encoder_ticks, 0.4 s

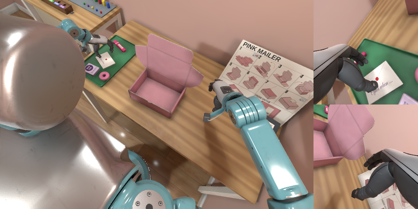R joints 78 73 -69 125 67 -53 21, 488 -250 1019, 18 2 -98, 81 56 16, 71, tips 15 4 124, 21 89 125, 4 90 125. L joints 25 58 -20 98 62 -57 -3, 511 387 864, 0 0 -100, -94 33 0, 58, tips 16 -14 124, 21 -84 126, 4 -89 125. Torso joints 303. Base. Camera 112 -226 1553, 39 24 -89, 56 -83 2
2932,2875,1265,3465,2809,1448,2284,71,15,4,124,21,89,125,4,90,125,2338,2712,1819,3159,2749,1395,2019,58,16,-14,124,21,-84,126,4,-89,125,303,0,0,2048

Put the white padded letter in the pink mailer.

2933,2875,1265,3466,2807,1446,2286,71,15,4,124,22,89,125,4,90,125,2324,2716,1820,3151,2763,1410,1995,69,15,-5,124,21,-89,126,4,-89,126,303,0,0,2048
